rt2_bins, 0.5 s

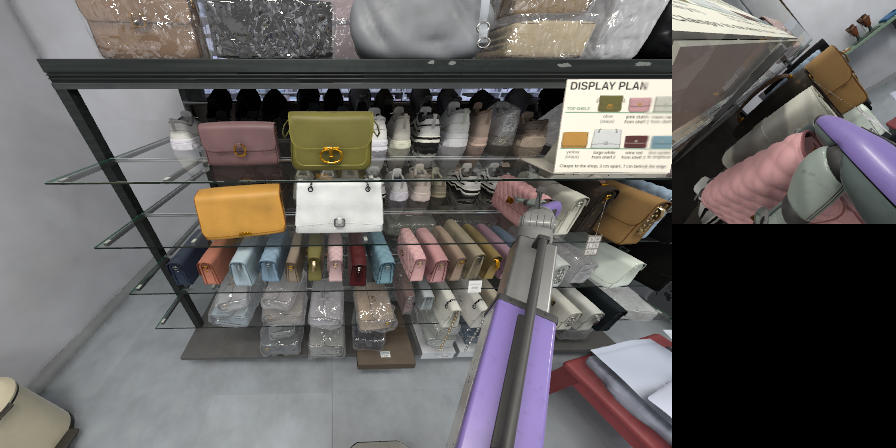R 729 -544 987, 98 -14 -16, -14 -99 0, 77, tips 15 2 122, 21 94 122, 4 94 123, -12 94 120, -28 94 102. Base. Head -2 33. Camera 45 167 1347, 84 -3 -55, -3 -100 0

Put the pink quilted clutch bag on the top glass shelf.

0 129 128 128 128 128 128 68 128 131 128 128 124 128 128 124 128 128 124 128 128 128 128 128 128 128 128 128
